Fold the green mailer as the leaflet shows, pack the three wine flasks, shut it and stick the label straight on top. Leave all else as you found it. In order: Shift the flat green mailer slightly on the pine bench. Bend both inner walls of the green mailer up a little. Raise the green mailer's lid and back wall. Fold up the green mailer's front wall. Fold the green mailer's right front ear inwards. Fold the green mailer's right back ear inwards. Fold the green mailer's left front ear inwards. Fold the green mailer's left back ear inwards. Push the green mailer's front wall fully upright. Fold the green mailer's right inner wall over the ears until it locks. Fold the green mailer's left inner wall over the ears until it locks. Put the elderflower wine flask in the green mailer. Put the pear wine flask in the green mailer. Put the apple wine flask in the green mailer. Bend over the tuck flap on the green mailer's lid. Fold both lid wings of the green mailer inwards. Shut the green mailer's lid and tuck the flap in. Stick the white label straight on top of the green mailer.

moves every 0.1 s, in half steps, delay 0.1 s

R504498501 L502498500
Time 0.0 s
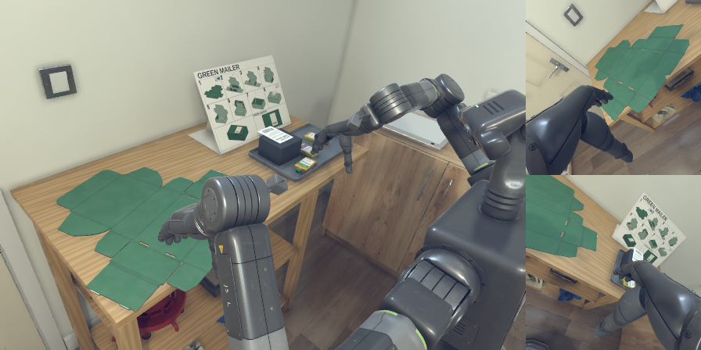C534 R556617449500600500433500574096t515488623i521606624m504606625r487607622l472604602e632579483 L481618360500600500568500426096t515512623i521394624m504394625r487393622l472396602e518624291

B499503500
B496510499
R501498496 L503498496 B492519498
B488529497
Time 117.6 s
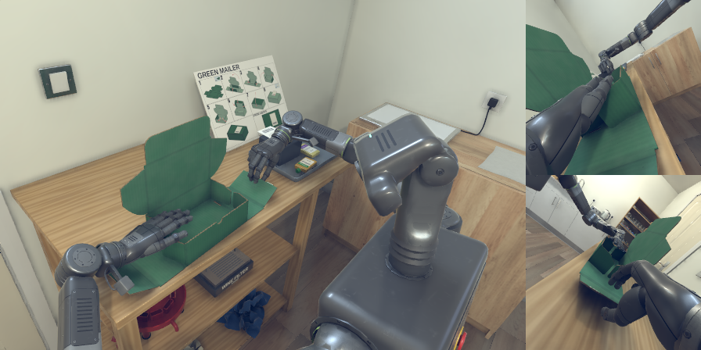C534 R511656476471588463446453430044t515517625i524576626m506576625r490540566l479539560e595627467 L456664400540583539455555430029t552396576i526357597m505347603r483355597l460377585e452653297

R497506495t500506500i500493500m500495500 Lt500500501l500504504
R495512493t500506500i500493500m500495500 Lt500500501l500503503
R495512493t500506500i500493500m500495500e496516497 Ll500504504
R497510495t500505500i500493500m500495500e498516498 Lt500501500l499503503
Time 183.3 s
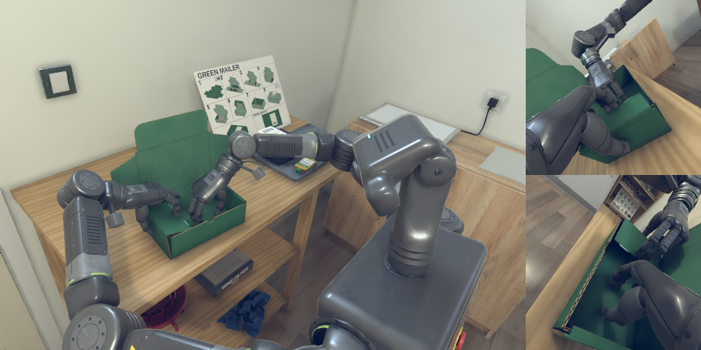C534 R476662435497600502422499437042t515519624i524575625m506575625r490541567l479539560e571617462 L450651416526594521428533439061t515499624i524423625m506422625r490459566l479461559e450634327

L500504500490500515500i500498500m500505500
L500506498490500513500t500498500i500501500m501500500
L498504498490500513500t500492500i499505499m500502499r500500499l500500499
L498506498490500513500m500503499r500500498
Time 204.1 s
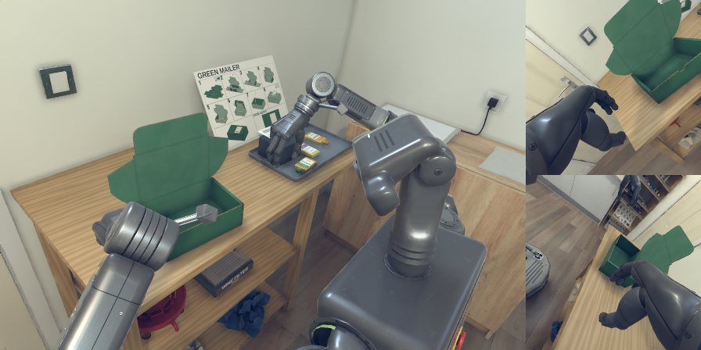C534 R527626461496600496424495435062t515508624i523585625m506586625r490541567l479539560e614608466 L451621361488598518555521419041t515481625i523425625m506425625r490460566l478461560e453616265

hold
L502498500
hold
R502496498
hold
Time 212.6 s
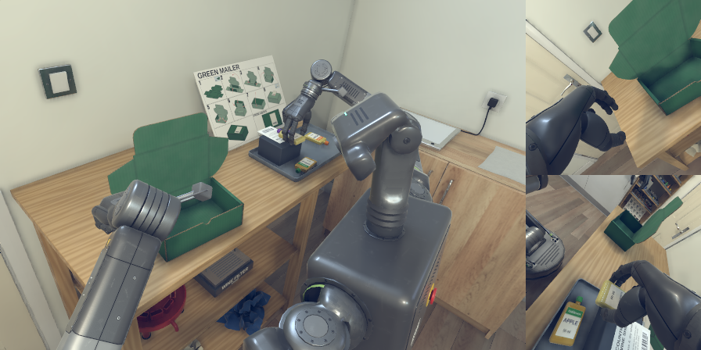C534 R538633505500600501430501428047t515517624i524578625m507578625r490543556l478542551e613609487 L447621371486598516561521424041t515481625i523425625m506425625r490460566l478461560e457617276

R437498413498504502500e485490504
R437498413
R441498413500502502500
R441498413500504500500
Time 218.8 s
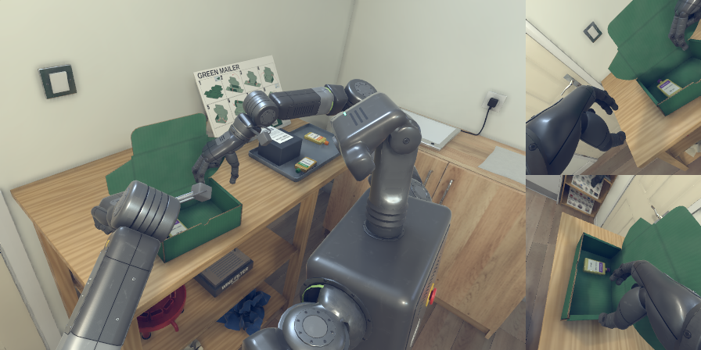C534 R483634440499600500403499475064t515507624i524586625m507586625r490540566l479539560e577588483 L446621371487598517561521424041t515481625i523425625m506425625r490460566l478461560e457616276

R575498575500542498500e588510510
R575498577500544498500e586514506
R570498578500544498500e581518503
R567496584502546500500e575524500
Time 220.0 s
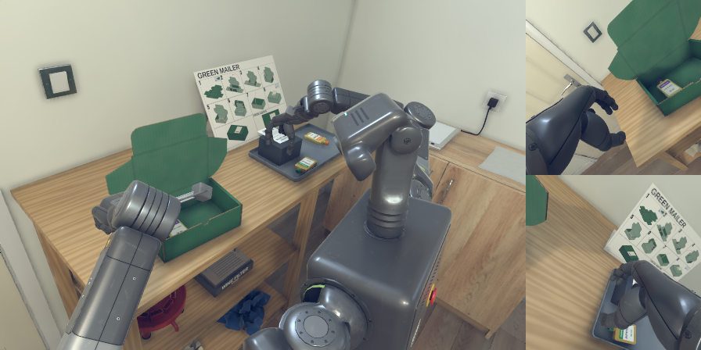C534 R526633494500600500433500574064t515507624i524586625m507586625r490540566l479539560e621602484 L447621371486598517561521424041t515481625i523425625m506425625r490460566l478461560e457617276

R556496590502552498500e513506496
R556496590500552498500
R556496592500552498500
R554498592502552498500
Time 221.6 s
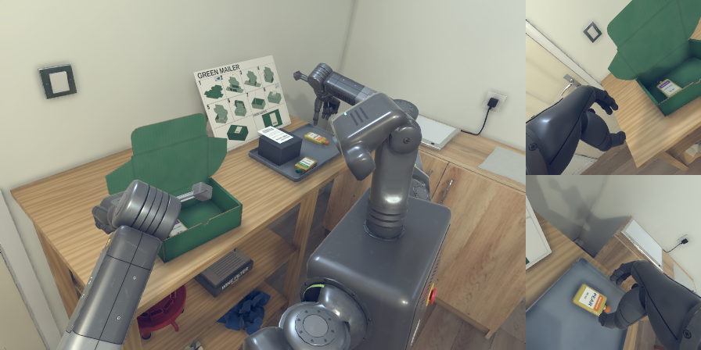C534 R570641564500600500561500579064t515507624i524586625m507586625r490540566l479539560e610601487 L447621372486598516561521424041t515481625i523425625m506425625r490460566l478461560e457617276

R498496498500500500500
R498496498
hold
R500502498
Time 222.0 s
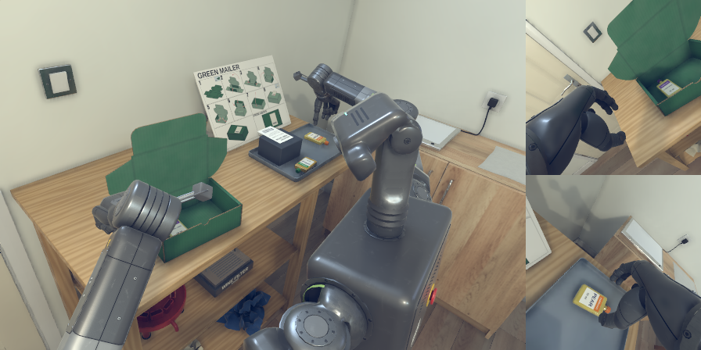C534 R570641564500600500561500579064t515507624i524586625m507586625r490540566l479539560e609601487 L447621371486598516561521424041t515481625i523425625m506425625r490460566l478461560e457617276

R497524504
R494548509e487508506
R492554509500500498500
R495548505
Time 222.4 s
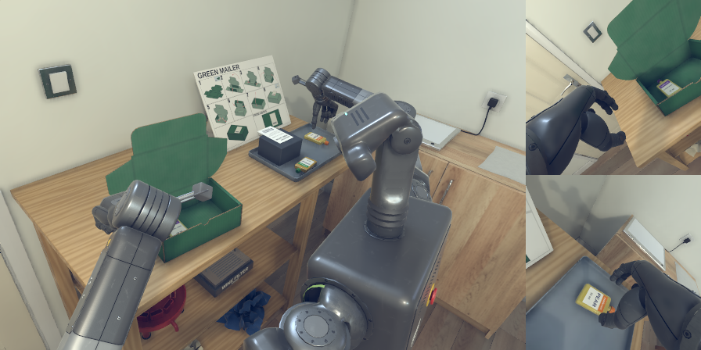C534 R569647565500600500561500579064t515507624i524586625m507586625r490540566l479539560e608602487 L447621371486598516561521424041t515481625i523425625m506425625r490460566l478461560e457616276

R500542500
R500538498
R500538498
R502536498
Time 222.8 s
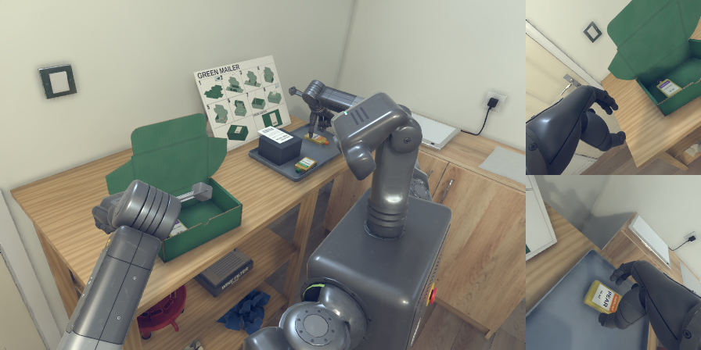C534 R569657566501600500561500579064t515507624i524586625m507586625r490540566l479539560e607605488 L447621371486598516561521424041t515481625i523425625m506425625r490460566l478461560e457616276

R502520498
hold
hold
Rt501506500i500494500m500495500
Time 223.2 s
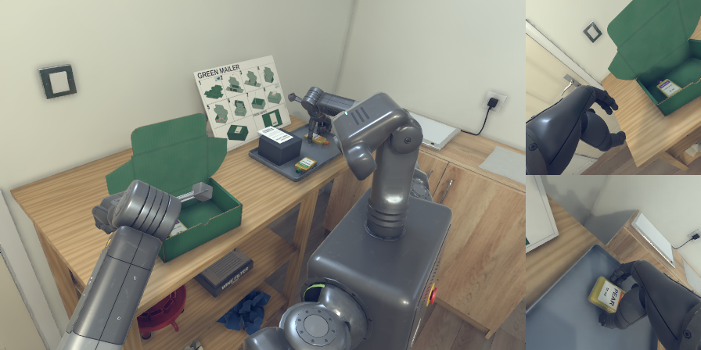C534 R569662566500600500561500579064t515507624i524586625m507586625r490540566l479539560e607607488 L447621371486598516561521424041t515481625i523425625m506425625r490460566l478461560e457616276

Rt501511500i500488500m500489500
Rt501512500i500488500m500488500
Rt500512500i500489500m500488500
Rt500499500i499500500m500501500
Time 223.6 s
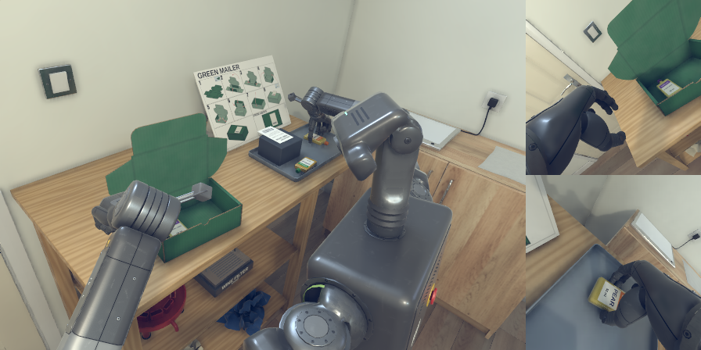C534 R568662566500600500561500579050t515512625i524576625m507577625r490540566l479539560e607607488 L447621371486598516561521424041t515481625i523425625m506425625r490460566l478461560e457616276

Rt501509499i499497499m499498499r500500499l500500499
Rt501520497i499492499m499493498r500500497l501500497
Rt502528495i499488498m499488497
R502500498t502526495r500500497l501501497
Rt502527494i499485497m500486496r500500497l501500497
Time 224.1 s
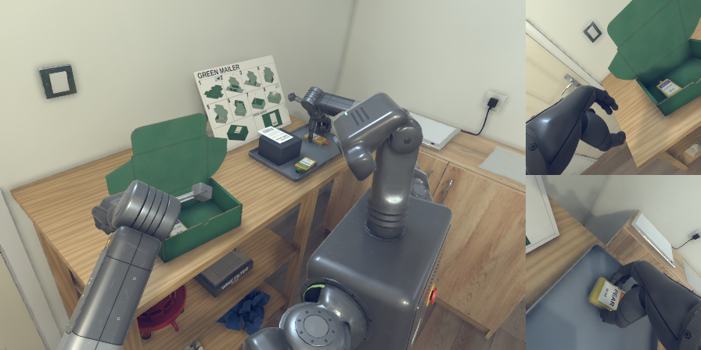C534 R568662566500600500561500579047t515514624i523576625m506576625r490540563l479539557e607607488 L447621371486598516561521424041t515481625i523425625m506425625r490460566l478461560e457616276

Rr500500497l500500498
Rr500500497l500500498
R502488498
R502468498r500501497l500501498
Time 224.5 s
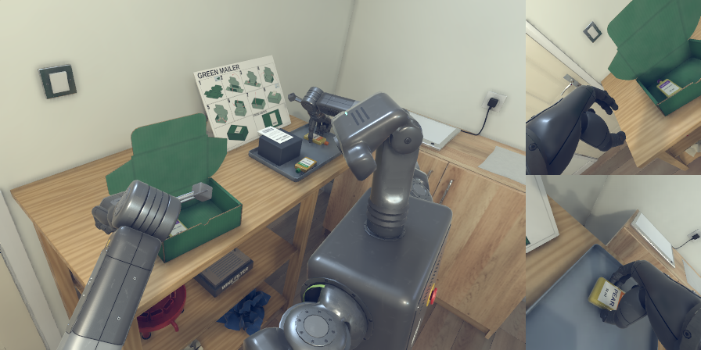C534 R569662566500600500561500579047t515514624i524575625m506576625r490540560l479539554e607607488 L447621371486598516561521424041t515481625i523425625m506425625r490460566l478461560e457616276

R500442498
R501422496e495470495
R499414496r499501499l500501499
R498410498
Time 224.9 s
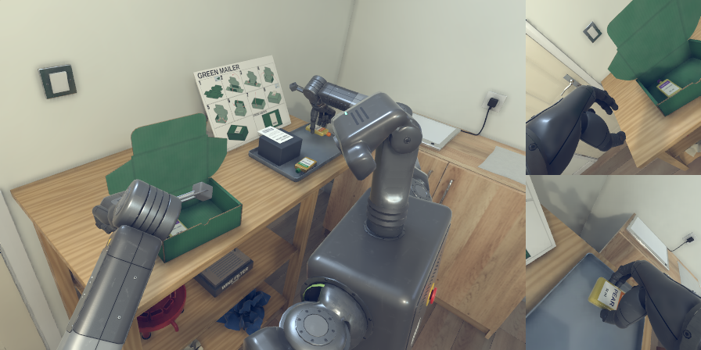C534 R569649566500600500561500579047t515514624i524575625m507576625r490541557l479540552e607604488 L447621371486598516561521424041t515481625i523425625m506425625r490460566l478461560e457616276

R500432498
R502468498r500501499l500501499
R500492498
hold
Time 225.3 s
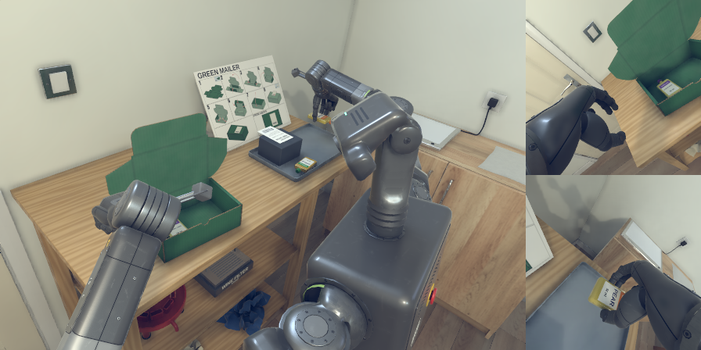C534 R569639566500600500561500579047t515514624i524575625m507576625r490542556l478542551e606599487 L447621371486598516561521424041t515481625i523425625m506425625r490460566l478461560e457616276

hold
hold
hold
R501494496
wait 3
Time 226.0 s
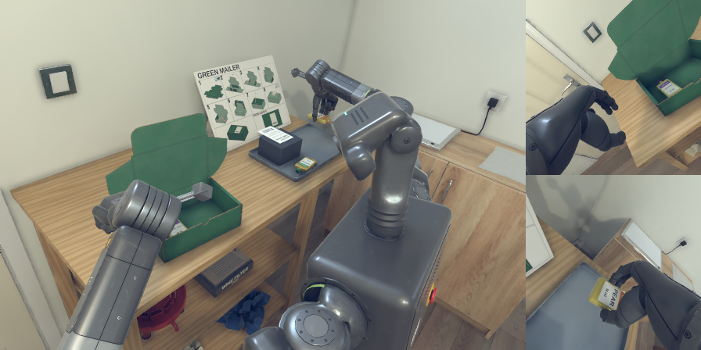C534 R568638566501600500561500579047t515514624i524575625m507576625r490542556l478542551e606599487 L447621371486598516561521424041t515481625i523425625m506425625r490460566l478461560e457616276

R478484460500478500500
R456474422500456502500
R450470407500448502500e563508486
R450476407500446500500e549506488
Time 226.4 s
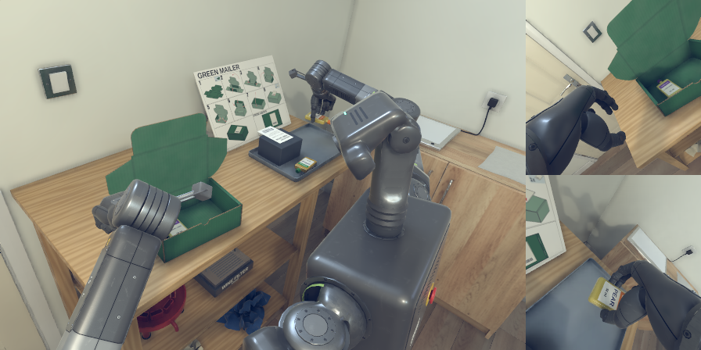C534 R563636558500600500548500588047t515514624i524575625m507576625r490542556l478542551e612600486 L447621372487598516561521424041t515481625i523425625m506425625r490460566l478461560e457616276

R446486406500444500500e538508490
R444494406498444500500
R446498406498444500500
R446496406498446502500
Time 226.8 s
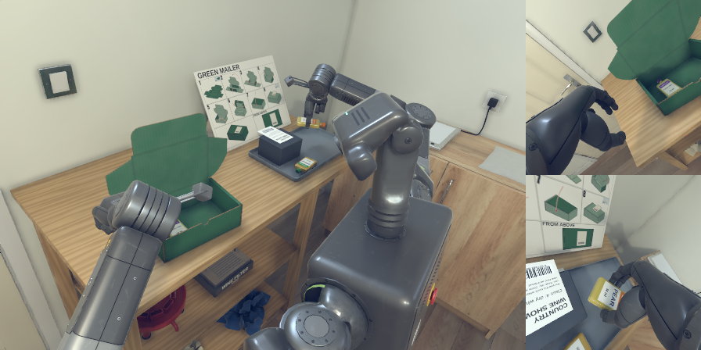C534 R552633539500600501509499600047t515514624i524575625m507576625r490542556l478542551e621602483 L447621371487598516561521424041t515481625i523425625m506425625r490460566l478461560e457617276

R446496406498446502500
R446498406500444500500
R446498406500444500500e500494498
R444498406498444500500
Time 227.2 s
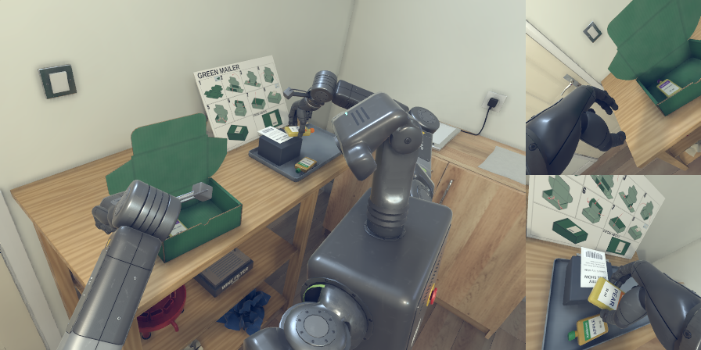C534 R540633519500600501468499595047t515514624i524575625m507576625r490542556l478542551e624604483 L447621371486598516561521424041t515481625i523425625m506425625r490460566l478461560e457616276

R446496406498444500500
R446498406498444500500
R446498406498446502500
R446498406498444502500e473480504
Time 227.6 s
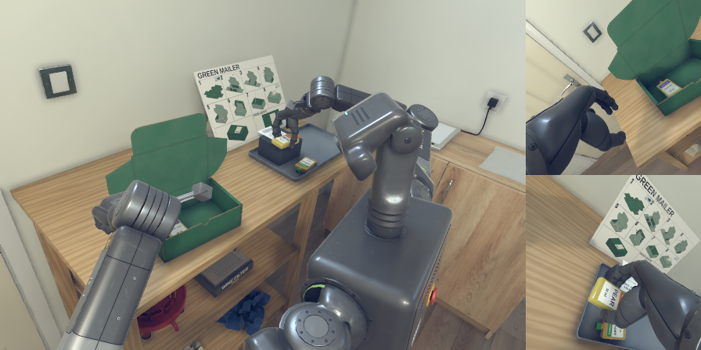C534 R528633499501600501433500574047t515514624i524575625m507576625r490542556l478542551e622602483 L447621371486598516561521424041t515481625i523425625m506425625r490460566l478461560e457616276

R446498408498444502500e469474503
R444498406500444502500
R444498408500446500500
R444498410498446500500
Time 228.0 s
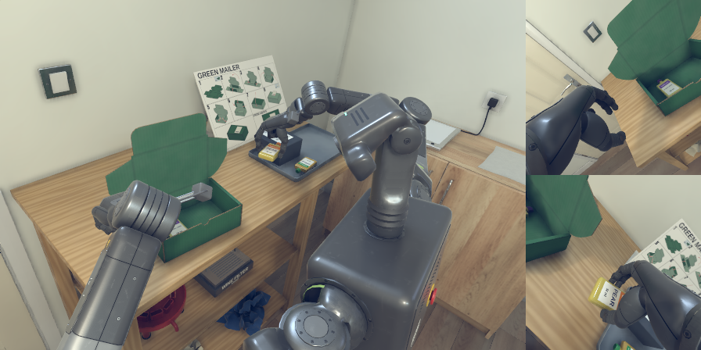C534 R516633479500600501408500540047t515514624i524575625m507576625r490542556l478542551e615597484 L447621371486598516561521424041t515481625i523425625m506425625r490460566l478461560e457617276

R439498413498446502500e437474504
R435498414498446502500e429470501
R432498418500448502500
R428500421500450502500
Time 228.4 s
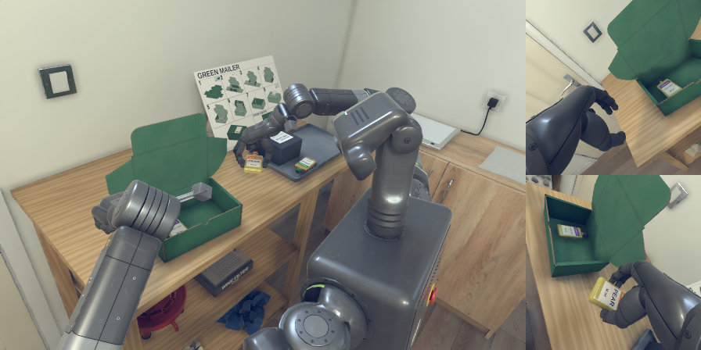C534 R502633460500600500400500501047t515514624i524575625m507576625r490542556l478542551e601591485 L447621371486598516561521424041t515481625i523425625m506425625r490460566l478461560e457616276

R423500425498450500500
R421500426498450500500
R422502429500452502500e396504481
R426506431500454502500e397512475
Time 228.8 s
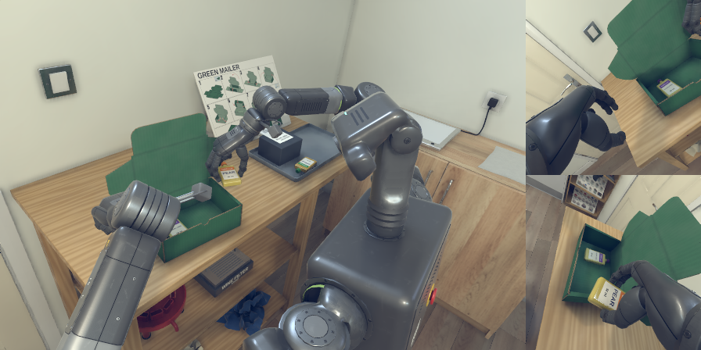C534 R486633444501600500407501464047t515514624i524575625m507576625r490542556l478542551e579590484 L446621371486598516561521424041t515481625i523425625m506425625r490460566l478461560e457616276

R437520441500460502500e412522478
R449542453498468502500e426532480
R472560473498482502500e455534491
R491572491500492502500
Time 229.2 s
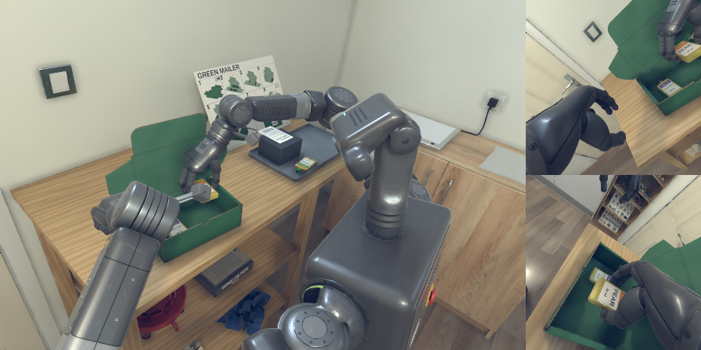C534 R471639431500600500422500437047t515514624i524575625m507576625r490542556l478542551e559594479 L446621371486598517561521424041t515481625i523425625m506425625r490460566l478461560e457616276

R502572500
R504562501
R504552501
R500542500
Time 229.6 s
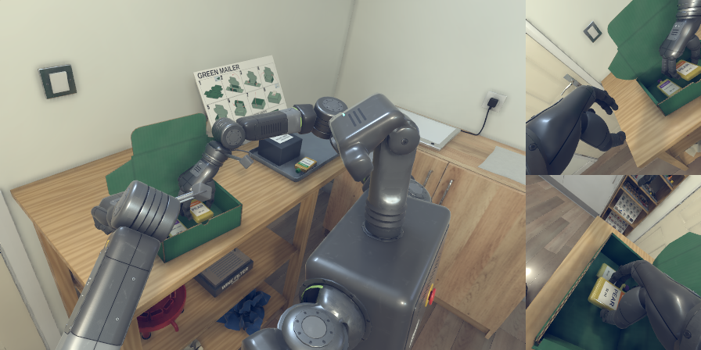C534 R469654429500600500425500434047t515514624i524575625m507576625r490542556l478542551e556602480 L446621371486598517561521424041t515481625i523425625m506425625r490460566l478461560e457617276

R495528493e487506494
R490518488
R493508493
R500506498
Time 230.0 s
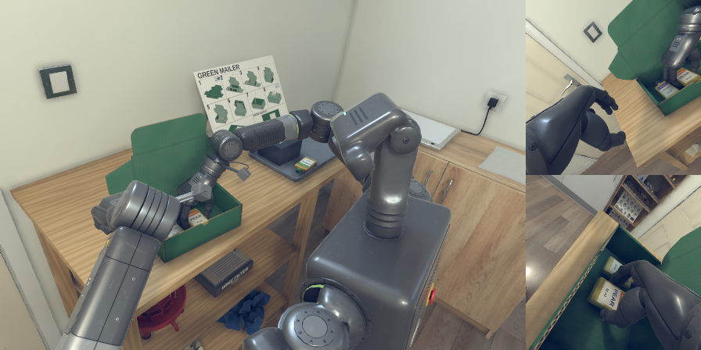C534 R468661428499600500424499434046t515514624i524575625m507575625r490542556l478542551e554604479 L446621371486598517561521424041t515481625i523425625m506425625r490460566l478461560e457616276

hold
hold
R502498500500500500500
hold
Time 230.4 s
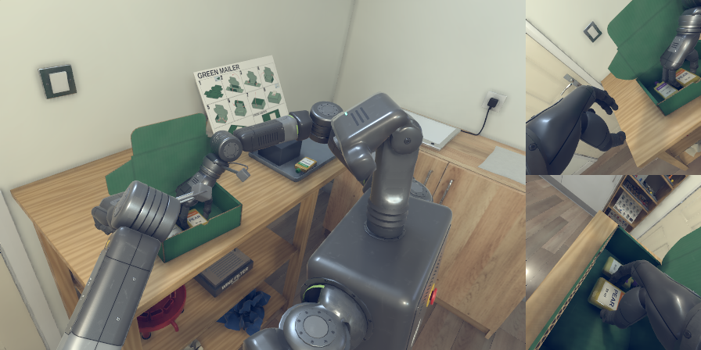C534 R467661428498600500424498435046t515513624i524575625m507575625r490542556l478542551e554605479 L447621371487598516561521424041t515481625i523425625m506425625r490460566l478461560e457616276

hold
hold
R504498501500500500500
hold
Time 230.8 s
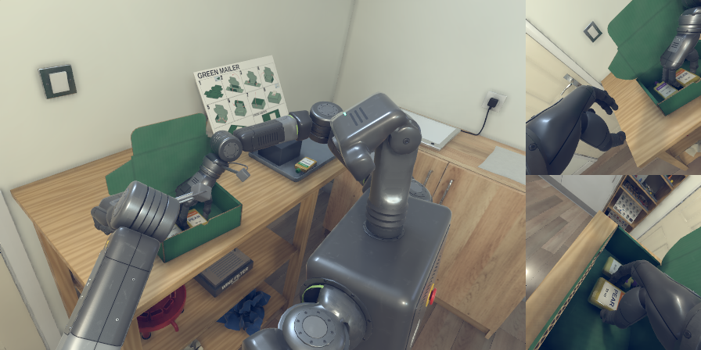C534 R467661428498600499424498435047t515514624i524575625m507575625r490542556l478542551e554605479 L446621371487598517561521424041t515481625i523425625m506425625r490460566l478461560e457616276

R502498500
hold
Rt501527495i499487498m500488497r500501500
R502500500t500513499i499494499m500494499
R504504501503500496500t501500500i499500500m499500500r500499500
Rt501499500i500501500m500501500r500499500
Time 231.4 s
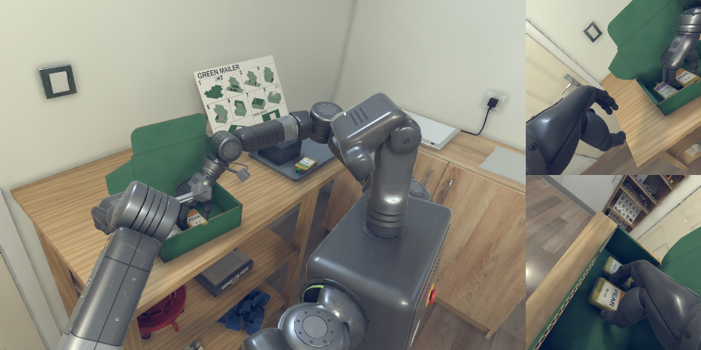C534 R467661428498600499424498435047t514513624i524575625m507575625r490543556l478542551e554605480 L446621371487598517561521424041t515481625i523425625m506425625r490460566l478461560e457616276

Rt500499500i500502500m500502500
R502506500t500499500i500502500m500503500
Rt500498500i500503500m500504500
Rt500498500i500503500m500505501
